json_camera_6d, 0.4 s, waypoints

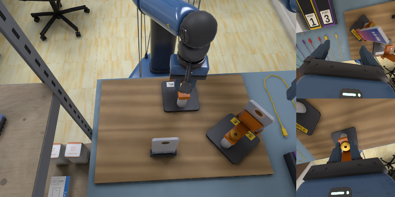R 107 -36 622, 1 49 87, -100 -3 3, 29. L 392 1 479, 0 58 82, -95 -26 18, 94. Base. Camera 1509, -1 -49 -87
{"right": {"position": [0.107, -0.036, 0.622], "rotation": [-0.041, 0.873, -0.485, -0.999, -0.031, 0.029], "gripper": 0.029}, "left": {"position": [0.392, 0.001, 0.479], "rotation": [-0.312, 0.775, -0.550, -0.950, -0.257, 0.177], "gripper": 0.094}, "base": [0.000, 0.000, 0.000]}

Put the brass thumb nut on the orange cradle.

{"right": {"position": [0.118, -0.039, 0.640], "rotation": [0.093, 0.869, -0.486, -0.996, 0.089, -0.030], "gripper": 0.020}, "left": {"position": [0.392, 0.001, 0.479], "rotation": [-0.312, 0.775, -0.550, -0.950, -0.257, 0.177], "gripper": 0.094}, "base": [0.000, 0.000, 0.000]}
